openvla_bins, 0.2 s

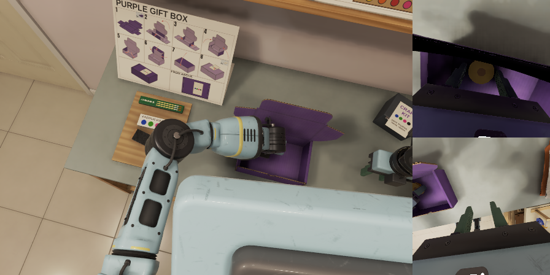R 461 101 776, 0 32 95, 96 25 -9, 40. L 198 33 1001, 5 12 99, 97 24 -8, 65. Base. Camera 977, 0 -32 -95

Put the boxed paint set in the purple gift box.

128 128 128 128 128 128 92 127 125 111 128 128 128 150 128 128 128
